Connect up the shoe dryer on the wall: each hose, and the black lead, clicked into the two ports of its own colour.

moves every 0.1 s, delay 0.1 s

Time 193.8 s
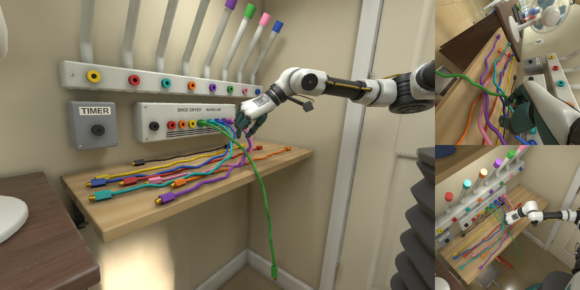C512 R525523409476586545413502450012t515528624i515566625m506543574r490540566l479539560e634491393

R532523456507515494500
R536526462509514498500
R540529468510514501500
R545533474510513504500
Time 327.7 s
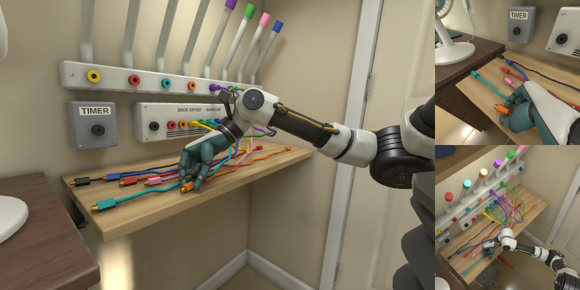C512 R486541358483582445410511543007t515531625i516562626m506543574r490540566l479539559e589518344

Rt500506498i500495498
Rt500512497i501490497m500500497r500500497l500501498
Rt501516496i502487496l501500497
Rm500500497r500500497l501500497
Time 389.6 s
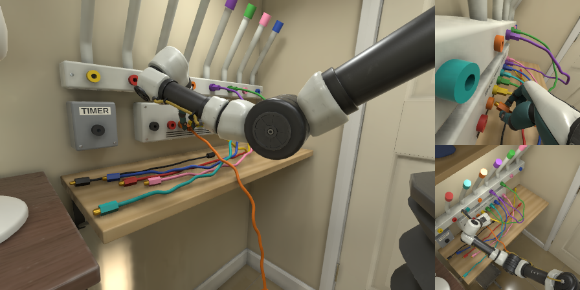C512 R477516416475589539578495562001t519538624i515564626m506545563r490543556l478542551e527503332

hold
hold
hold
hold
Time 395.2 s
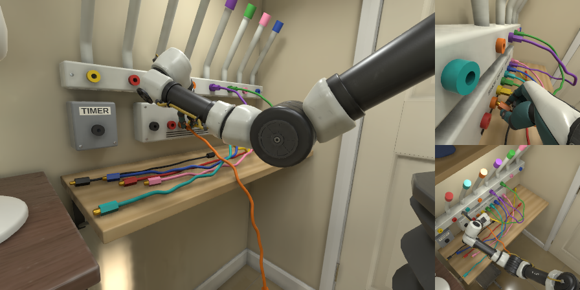C512 R475515416469585541574494567000t520540623i515565627m507546563r490544556l478542551e529506331

Rt503521490i504474490
Rt502520491
R499495500t502520491i503475491
R500496499501500501500i504477492
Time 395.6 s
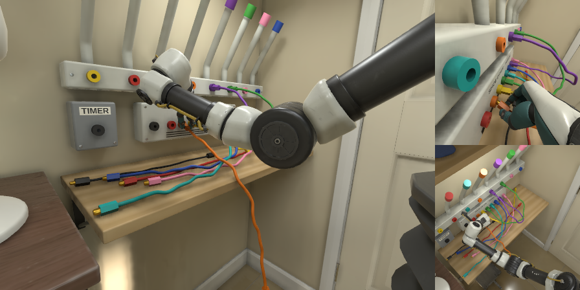C512 R475515416468585542574494567000t521540623i515565626m507546563r490544556l478542551e529506331

Rt501520491
R500496500
hold
hold
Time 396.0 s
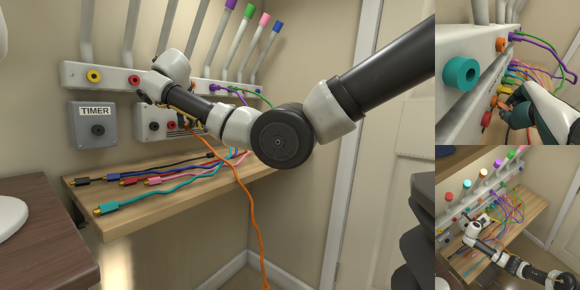C512 R475515415468585542574495567000t520540623i515565627m507546563r490544556l478542551e529507331

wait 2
Rt501517493i503480494
Rt500514495i503482495
R500495500t499513495i502483495
R501494501t499512496i502484496
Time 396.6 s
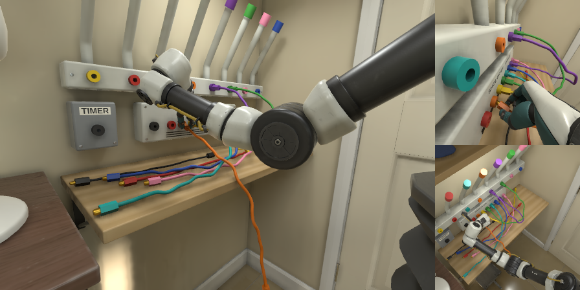C512 R475515415468585542574495567001t520539623i515565627m507546563r490544556l478542551e529506331

R501494501t499511496
R501493501i503485496
Rt500510496i502485496
hold
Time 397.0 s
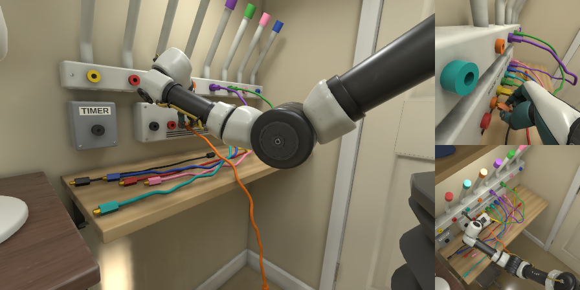C512 R475514416468585542574495567001t518539624i515565627m507546563r490544556l478542551e529506331

Ri502486496
hold
hold
hold
Rt502510497
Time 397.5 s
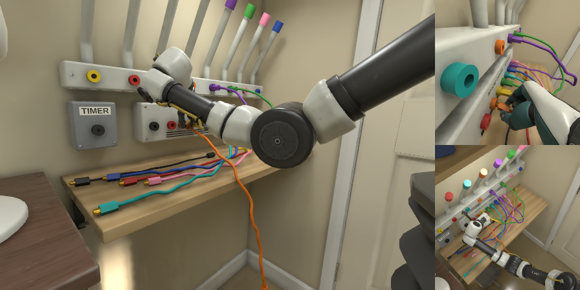C512 R475514416468585542574495567002t517538623i515565627m507546563r490544556l478542551e529506331

R499496500t503518493i504480493m500499501r500499501
R499496502t504526488i506471489
R499496503t504528487i506470488
R498495503t504528486
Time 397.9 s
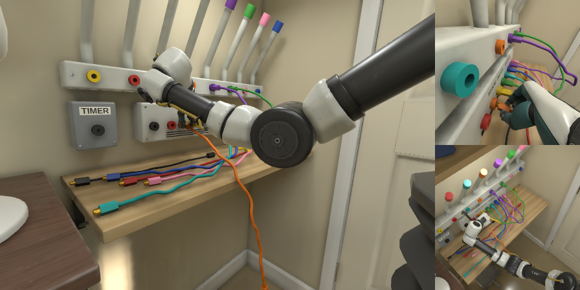C512 R475514416468585542574495567000t517539623i515564626m507544563r490543557l478542551e529506332

R498495503i506470488m500501500r500500499
hold
hold
Rt506526487
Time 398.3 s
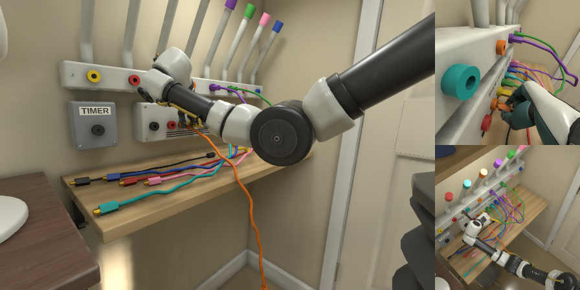C512 R475514417468585542574495567000t516540623i515565627m507545563r490543556l478542551e529505332

hold
hold
hold
hold
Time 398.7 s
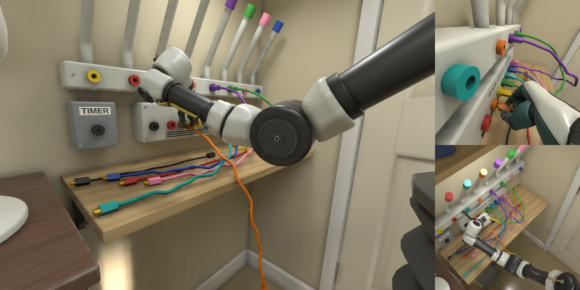C512 R475514417468585542574495567000t516540623i515565627m507545563r490543556l478542551e529505332

Rt508526487m500500499
hold
Rt508529484i506467486
R498496502500499500500t508536478i508461480
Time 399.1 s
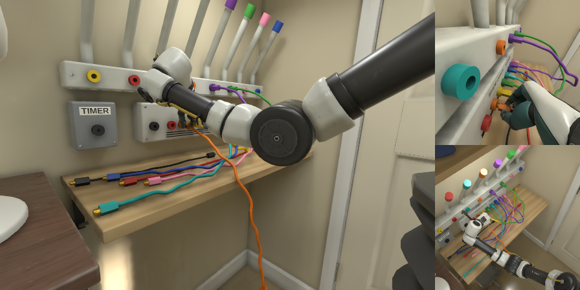C512 R475514417468585542574495567000t517540623i515565627m507545562r490543556l478542551e529505332

R497495503t509537478i509460480
R496495505499500499500i509459479
R496495505499500499500
hold
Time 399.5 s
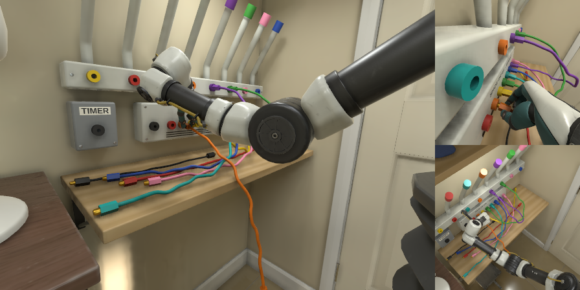C512 R475514417470587540574495567000t516540623i515565627m507545562r490543556l478542551e528504333

Rt504534481i509457477
hold
hold
R497495502
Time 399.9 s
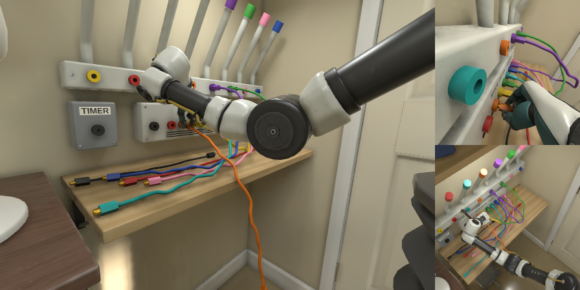C512 R475514418470587540574495567000t513541623i515565627m507545562r490543556l478542551e527503333

hold
hold
R497495501501499500500t509533481
hold
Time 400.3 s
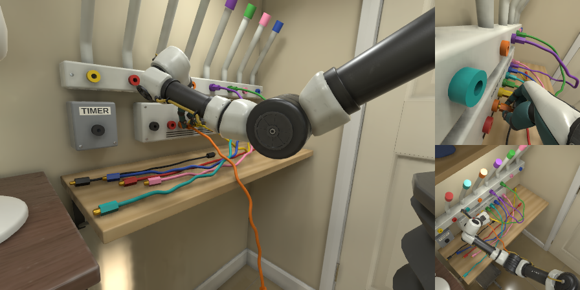C512 R475514418470587540574495567000t513541623i515565627m507545562r490543556l478542551e527503333

hold
hold
hold
hold
R495495501
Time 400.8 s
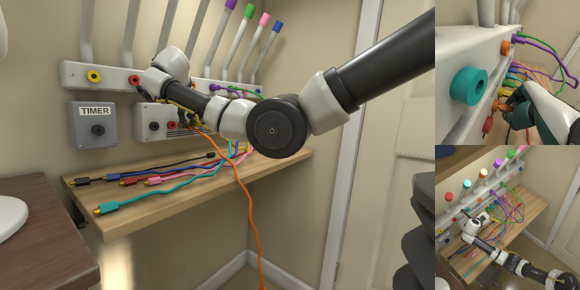C512 R475514418471587540574494567000t513541623i515565627m507545562r490543556l478542551e527503333

R493494502
R492494502
R492494503t507533482i509456476
hold
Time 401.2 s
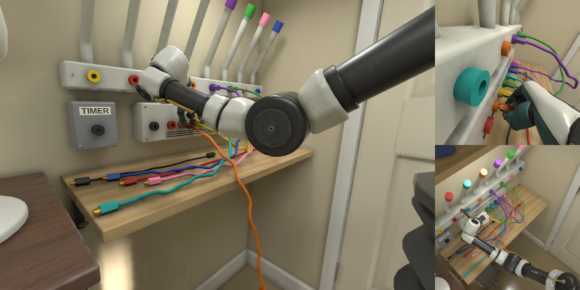C512 R474514418471587540574494567000t511542622i514567627m507545562r490543556l478542551e526502333

hold
hold
hold
hold
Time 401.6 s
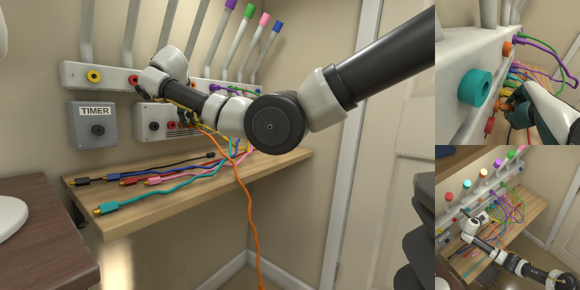C512 R474514418471587540574494567000t510544621i514568627m507545562r490543556l478542551e526501333

hold
R492495501
R490495500
R489495500
R489495501
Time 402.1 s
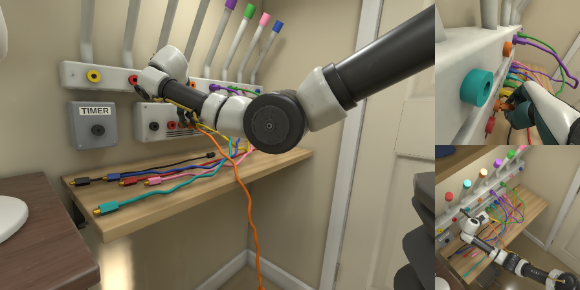C512 R473514418471587540575494566000t509546621i514570627m507545562r490543556l478542551e525501333

hold
hold
Rt512526485i510451476
hold
hold
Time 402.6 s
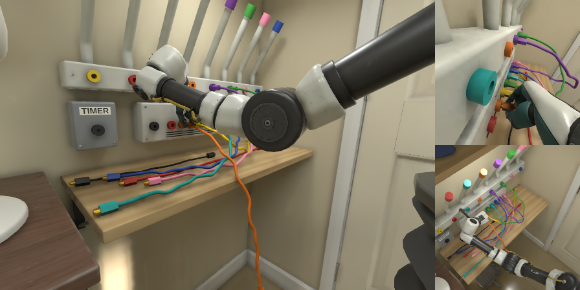C512 R473514418472587540575494566000t508547620i514571627m507545562r490543556l478542551e525500333

R492496501500500504500t512527484i510450475
R491496501500503506500
R491496501499505507500
R490496500499505507500
R491496501499505507500
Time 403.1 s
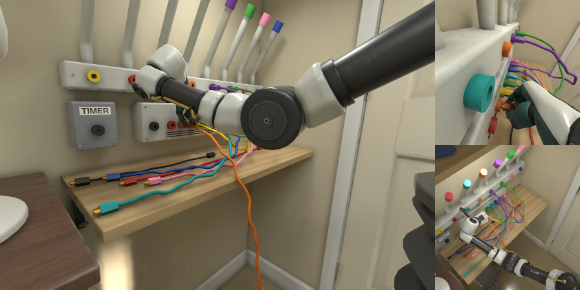C512 R473513419470586541579499561000t507548619i514571627m507545562r490543556l478542551e524499333

R491496501499505506500
hold
R492497500500500503500
R492497500
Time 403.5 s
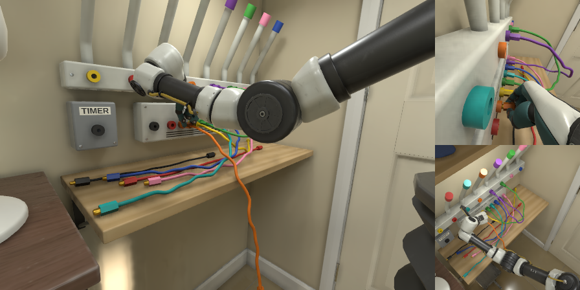C512 R472513419469585542583503555000t506549619i514572627m507545562r490543556l478542551e523497334

hold
hold
R490497501500498503500t514526483i511446472
R489496501499498504500t514527483
R488496502499498505500i512445471
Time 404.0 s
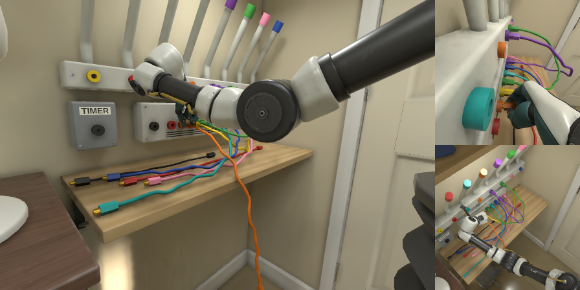C512 R472513419467585541583506555000t505552617i514574627m507545562r490543556l478542551e523497334

R488496502499498505500
hold
R489496502500498503500
hold
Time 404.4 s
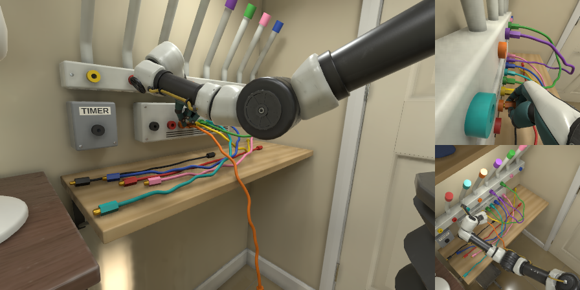C512 R471513419465585540584509554000t504553617i514575626m507546562r490543556l478542551e522496334

hold
hold
R489497501502497502500
R488497500503497501500
R486498499503497501500
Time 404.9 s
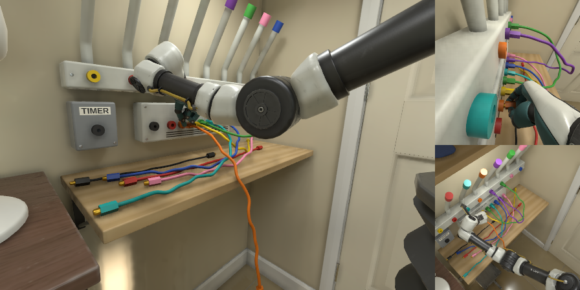C512 R471513419466584542584507554000t504554616i513576626m507546562r490543556l478542551e522496334

R485498498503497501500t515522487m500499501
R486498499503497501500
R487498499503497500500
hold
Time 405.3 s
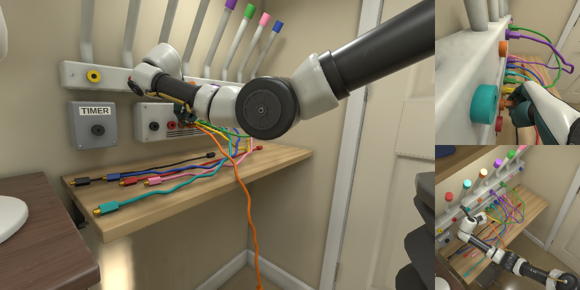C512 R470513419467583544584505554000t505556615i513578626m507546562r490543556l478542551e522496333

R488497500502497501500
hold
hold
R490497500t514518488i512440472
R491497500t514518489i512441473
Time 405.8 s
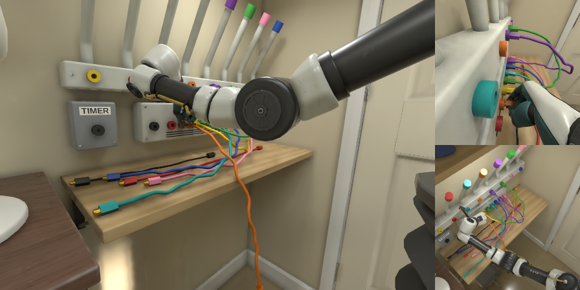C512 R470513419467583545584504555000t505556615i513578626m507546562r490543556l478542551e522496333

R492497499t514517490i512442474
R493497499
R493497499t513516490i511443475
hold
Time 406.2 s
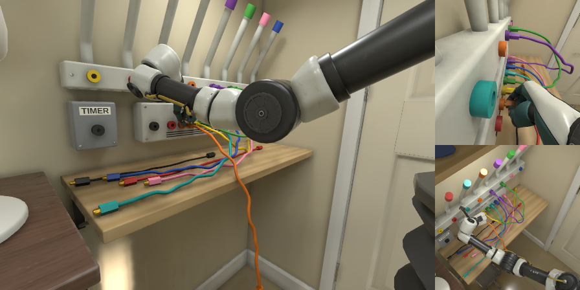C512 R470513418466583545583504555000t506555616i513578626m507546562r490543556l478542551e522497333

hold
R492498499503499501500t514521486i513439470
R491498499505501500500t515525482i514436465
R489498500506502500500t515526481i515435464
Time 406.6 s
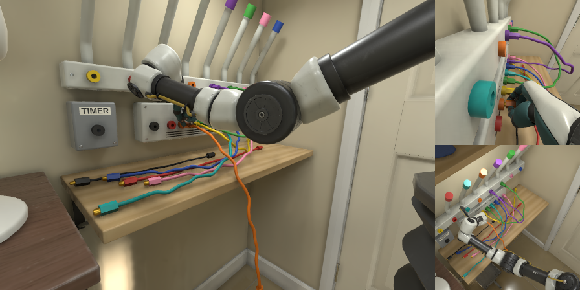C512 R470513418467582546584503554000t506555616i513577626m507546562r490543556l478542551e522498332

R488498501505502500500
R488497502501501504500
R488496503498501507500i515434464
R489495505495500509500
